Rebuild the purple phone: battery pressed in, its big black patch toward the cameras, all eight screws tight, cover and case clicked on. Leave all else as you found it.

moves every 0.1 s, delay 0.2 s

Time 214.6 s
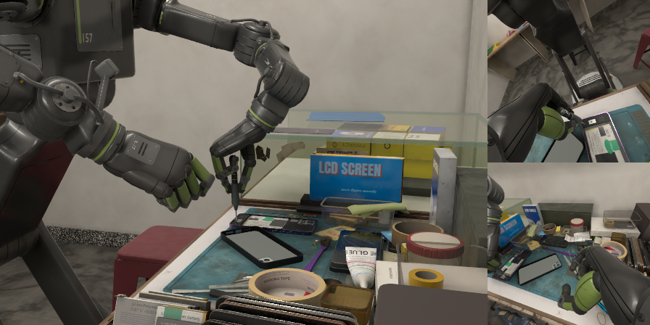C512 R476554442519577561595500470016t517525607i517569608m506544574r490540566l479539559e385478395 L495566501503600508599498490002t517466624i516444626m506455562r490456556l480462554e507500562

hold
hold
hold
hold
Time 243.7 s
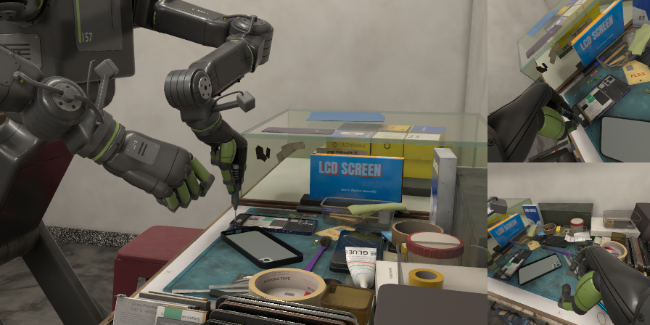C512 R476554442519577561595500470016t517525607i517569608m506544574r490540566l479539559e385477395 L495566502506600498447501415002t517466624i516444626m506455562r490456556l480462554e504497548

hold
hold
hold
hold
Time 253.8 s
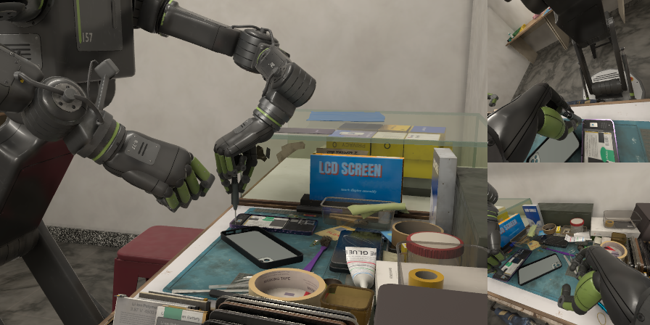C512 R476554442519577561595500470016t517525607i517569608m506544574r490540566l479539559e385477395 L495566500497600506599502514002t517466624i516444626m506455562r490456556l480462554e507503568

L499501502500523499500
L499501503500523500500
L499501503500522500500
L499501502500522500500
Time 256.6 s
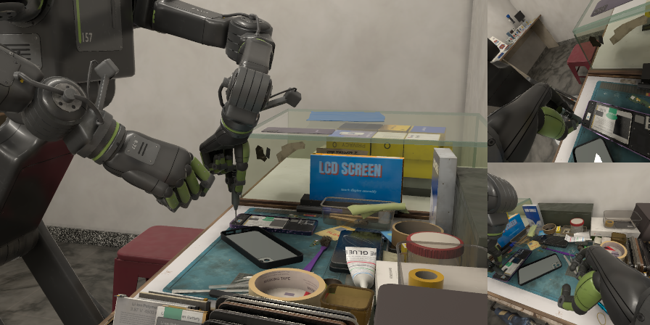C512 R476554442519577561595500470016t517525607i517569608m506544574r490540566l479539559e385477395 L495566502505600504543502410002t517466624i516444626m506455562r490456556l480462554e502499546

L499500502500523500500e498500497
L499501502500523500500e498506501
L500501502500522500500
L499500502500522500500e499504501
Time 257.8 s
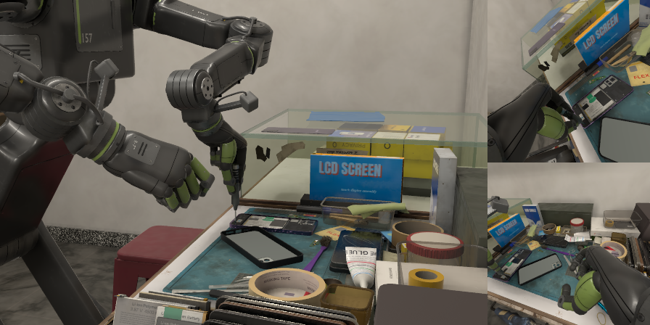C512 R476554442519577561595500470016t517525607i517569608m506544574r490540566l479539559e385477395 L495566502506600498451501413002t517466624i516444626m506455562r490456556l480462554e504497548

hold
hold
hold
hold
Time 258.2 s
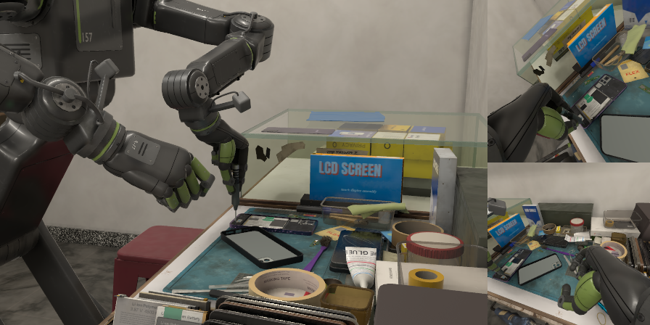C512 R476554442519577561595500470016t517525607i517569608m506544574r490540566l479539559e385477395 L495566502506600498446501416002t517466624i516444626m506455562r490456556l480462554e504496548

hold
hold
hold
hold
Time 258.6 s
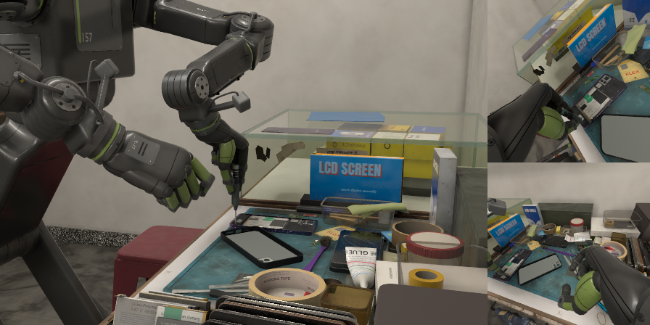C512 R476554442519577561595500470016t517525607i517569608m506544574r490540566l479539559e385477395 L495566502506600498446501416002t517466624i516444626m506455562r490456556l480462554e504496548

hold
L499500502500506500500
L500500502500513500500e503488499
L501500501499518500500e504481498
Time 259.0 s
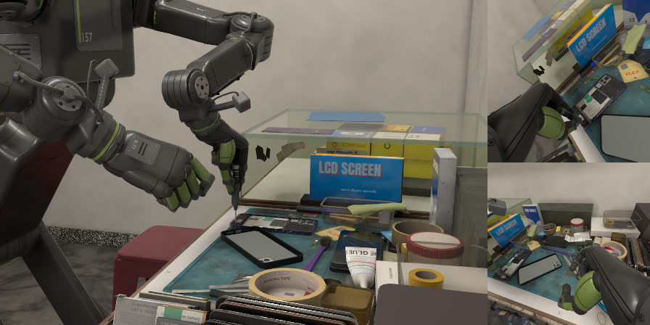C512 R476554442519577561595500470016t517525607i517569608m506544574r490540566l479539559e385477395 L495566502506600498445501416002t517466624i516444626m506455562r490456556l480462554e504496548

L500500501500521500500
L500500502500522500500
L501500502500522500500
L501500502500522500500
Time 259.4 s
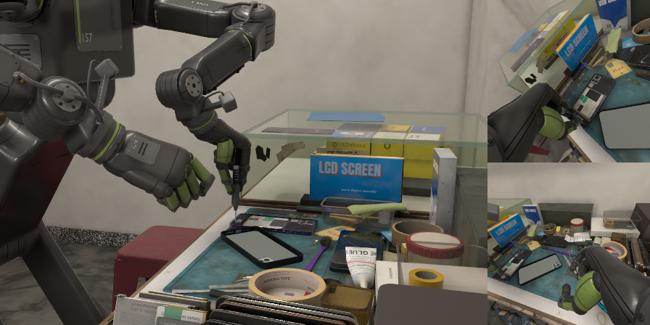C512 R476554442519577561595500470016t517525607i517569608m506544574r490540566l479539559e385477395 L495566502505600496427501431002t517466624i516444626m506455562r490456556l480462554e506490548

L500500501500522500500e504493509
L500500501500522500500
L500500501500522500500
L500499501500523500500e505492512
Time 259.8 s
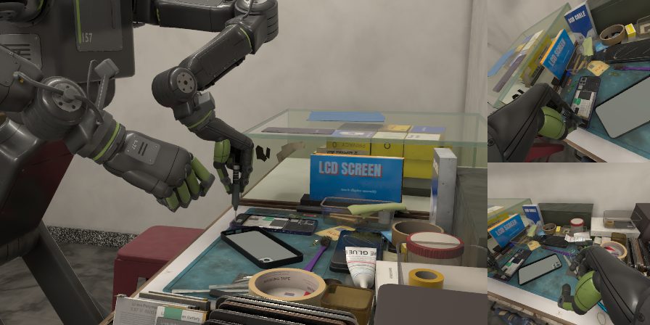C512 R476554442519577561595501470016t517525607i517569608m506544574r490540566l479539559e385477395 L496566502504600495407501462002t517466624i516444626m506455562r490456556l480462554e508485552

L500500501500522500500e505497516
L500500501499522500500e505503521
L500500501499521500500e505503521
L500500501500519500500e504503520
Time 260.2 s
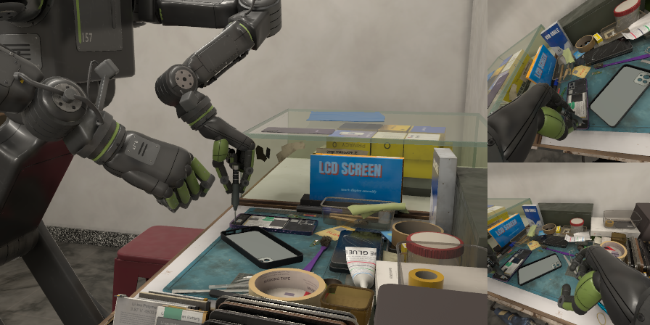C512 R476554442519577561595500470016t517525607i517569608m506544574r490540566l479539559e385477395 L496566502502600494400501491002t517466624i516444626m506455562r490456556l480462554e510483557

L500499501500516500500e502505518
L499500501500509500500
L500500501
hold
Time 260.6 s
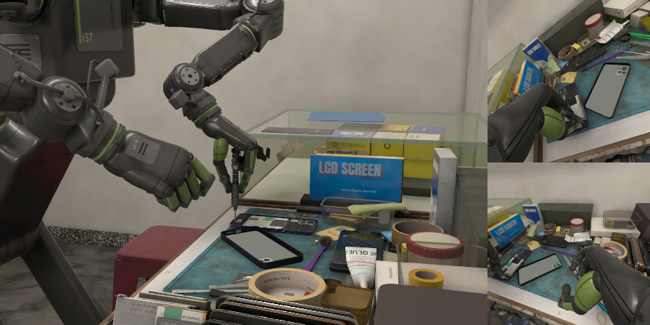C512 R476554442519577561595500470016t517525607i517569608m506544574r490540566l479539559e385477395 L496566502500600494402501520002t517466624i516444626m506455562r490456556l480462554e511484566

hold
hold
hold
hold
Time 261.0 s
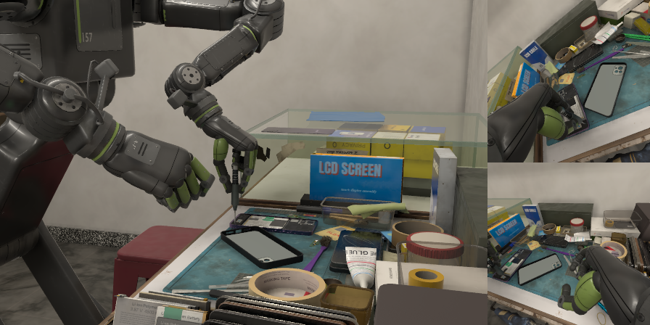C512 R476554442519577561595500470016t517525607i517569608m506544574r490540566l479539559e385477395 L496566502500600494402501522002t517466624i516444626m506455562r490456556l480462554e511484566

hold
hold
hold
hold
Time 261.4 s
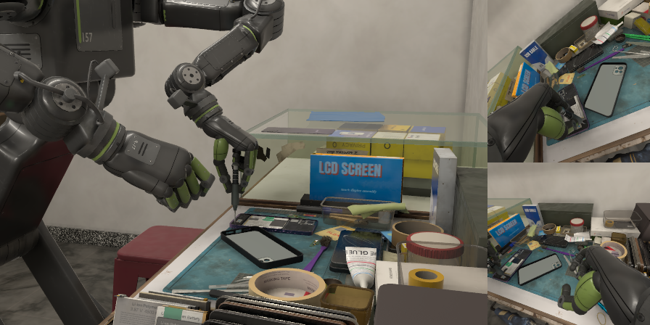C512 R476554442519577561595500470016t517525607i517569608m506544574r490540566l479539559e385477395 L496566502500600494402501522002t517466624i516444626m506455562r490456556l480462554e511484566

hold
L499499501
L499497501
L500495501
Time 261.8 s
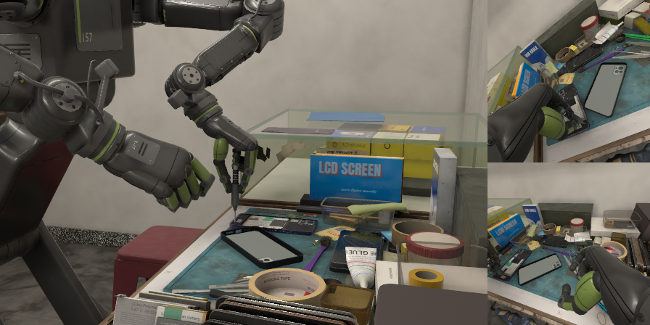C512 R476554442519577561595500470016t517525607i517569608m506544574r490540566l479539559e385477395 L496566502500600494402501522002t517466624i516444626m506455562r490456556l480462554e511484566

L500493501
L499493501500499500500
L499495501500493500500
L498497501499485500500
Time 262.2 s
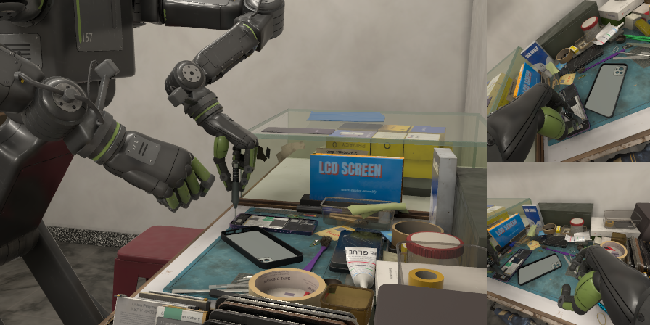C512 R476554442519577561595500470016t517525607i517569608m506544574r490540566l479539559e385477395 L496564502500600494402501522002t517466624i516444626m506455562r490456556l480462554e512483567

L498499501500475500500
L499499501500466500500
L498499501500457500500
L498499502500449500500e489509466
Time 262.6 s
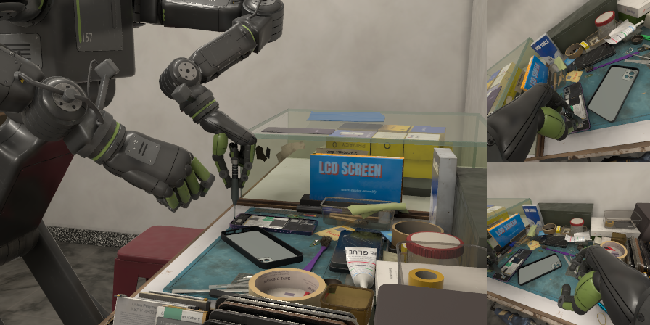C512 R476554442519577561595500470016t517525607i517569608m506544574r490540566l479539559e385477395 L496564502501600494400501494002t517466624i516444626m506455562r490456556l480462554e510489560

L497499502500446500500e489493462
L498497500500446499500
L498497500500445500500e489525487
R500499502 L498499501500445500500e491524494
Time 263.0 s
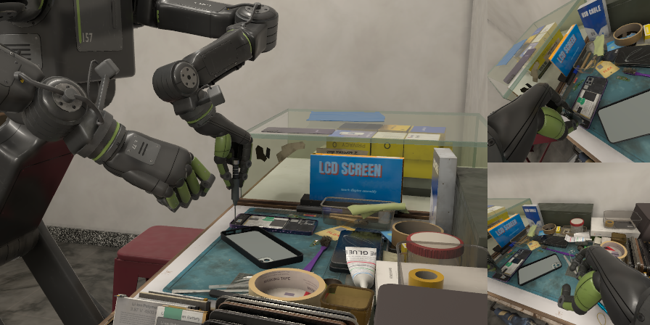C512 R476554442519577561595500470016t517525607i517569608m506544574r490540566l479539559e385477395 L495564502505600495424501434002t517466624i516444626m506455562r490456556l480462554e506491550

L499500501500446500500
L499499499500447500500
L499500500500446500500e498511504
L500500500500445500500e504499508
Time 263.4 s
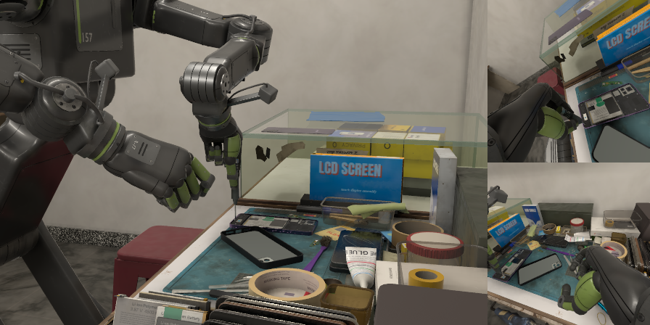C512 R476554443519577561595500470016t517525607i517569608m506544574r490540566l479539559e385477395 L495563502506600502506501400002t517466624i516444626m506455562r490456556l480462554e502501546

L500500500500446499500e510485512
L500500499500446499500e511487519
L501500499499446499500
L501500500499446500500
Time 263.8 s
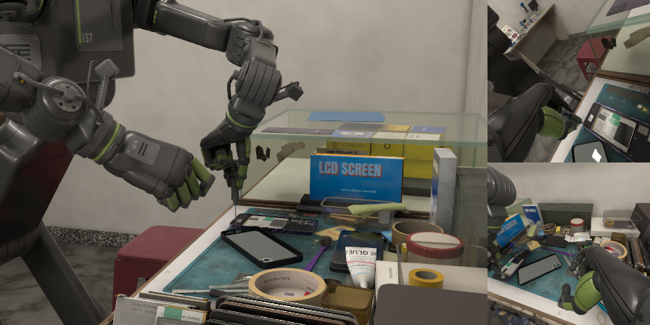C512 R476554442519577561595500470016t517525607i517569608m506544574r490540566l479539559e385478395 L494563501504600507577502436002t517466624i516444626m506455562r490456556l480462554e505498551

L501500501499453500500
L501500501499462500500
L500500501499471500500
L499499501500480500500
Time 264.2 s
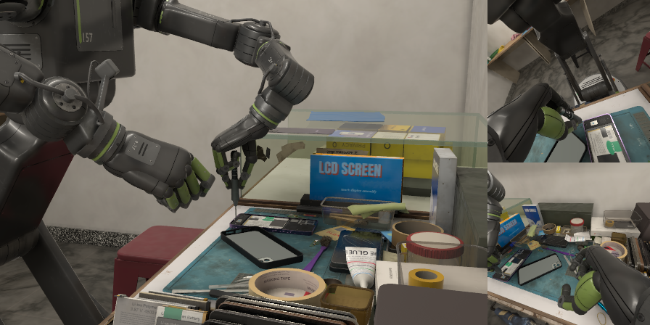C512 R476554443519577561595500470016t517525607i517569608m506544574r490540566l479539559e385478395 L495564501499600507600501498002t517466624i516444626m506455562r490456556l480462554e508500564

L499499501500489500500
hold
hold
hold
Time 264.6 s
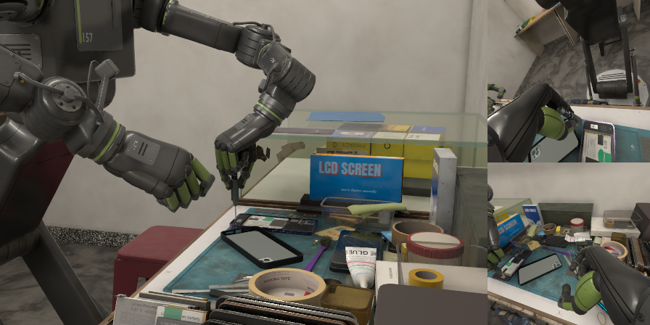C512 R476554443519577561595500470016t517525607i517569608m506544574r490540566l479539559e385478395 L495564500496600507595502530002t517466624i516444626m506455562r490456556l480462554e508501573

L500501501
L500503501
L499503501
L499502501
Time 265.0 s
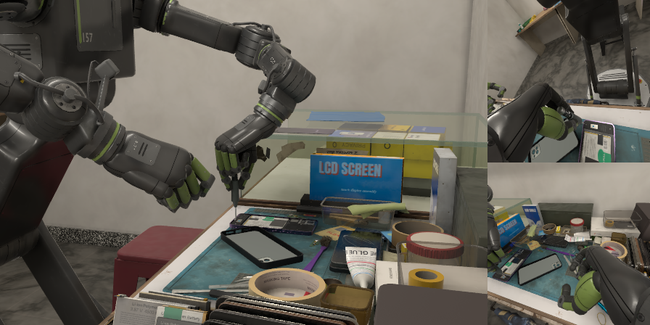C512 R476554442519577561595500470016t517525607i517569608m506544574r490540566l479539559e385478395 L495565500496600506595502530002t517466624i516444626m506455562r490456556l480462554e508502573

L499501501
L499501502
L500501502
L500501501
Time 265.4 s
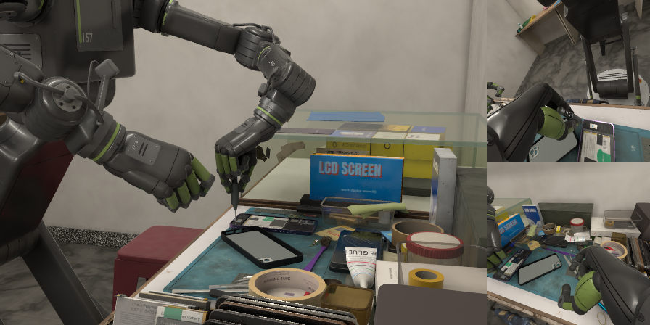C512 R476554442519577561595500470016t517525607i517569608m506544574r490540566l479539559e385477395 L495566500496600506595502530002t517466624i516444626m506455562r490456556l480462554e508502572

hold
hold
hold
L499501502500506500500
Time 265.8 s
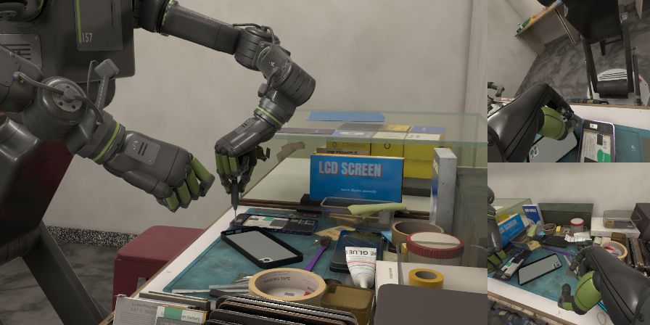C512 R476554442519577561595500470016t517525607i517569608m506544574r490540566l479539559e385477395 L495566500496600506595502530002t517466624i516444626m506455562r490456556l480462554e508502572

L499501502500513500500
L499501501500519500500
L499501501500521500500
L499501502500522500500
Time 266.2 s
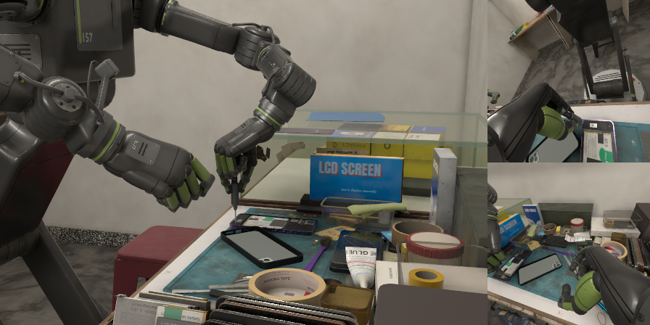C512 R476554443519577561595500470016t517525607i517569608m506544574r490540566l479539559e385477395 L495566500497600507598502518002t517466624i516444626m506455562r490456556l480462554e508502570

L499501502500523500500
L499501502500523500500
L499501502500523499500
L499501502500522499500
